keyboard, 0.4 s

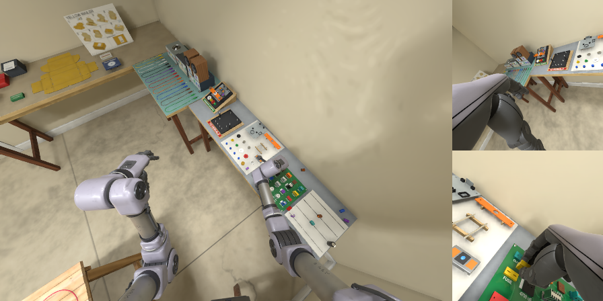R 295 860 316, 6 100 4, 80 -7 60, 4, tips 15 37 124, 21 55 125, 5 55 125, -12 42 56, -28 40 51. L -290 556 178, -7 100 6, -5 6 -100, 96, tips 15 12 123, 26 -105 124, 5 -106 125, -16 -106 122, -40 -102 103. Base. Head -6 64. Camera 930, 0 90 43, 100 0 0

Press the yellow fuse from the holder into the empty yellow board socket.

R> a5 f18 w4 x4
